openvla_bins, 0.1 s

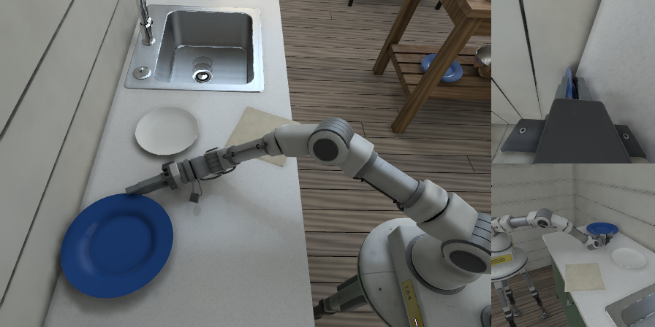R -309 78 886, -93 35 -15, 2 44 90, 19. Camera 835, 4 -56 -83

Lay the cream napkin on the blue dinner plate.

137 119 129 128 128 128 61
